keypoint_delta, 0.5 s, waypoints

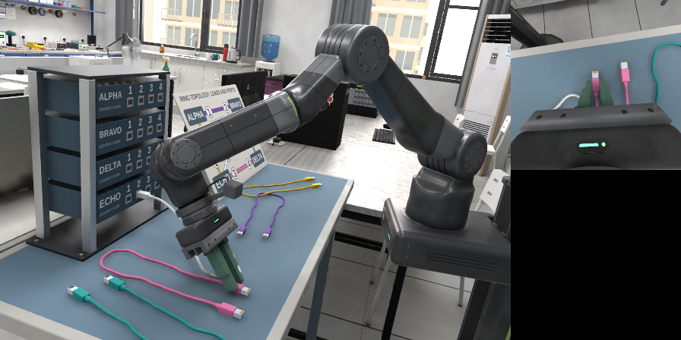R 4 394 624, 53 82 -22, -39 0 -92, 13. Camera 414, 3 29 96, 99 -11 0

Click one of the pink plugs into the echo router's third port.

R498415511488500471494500498
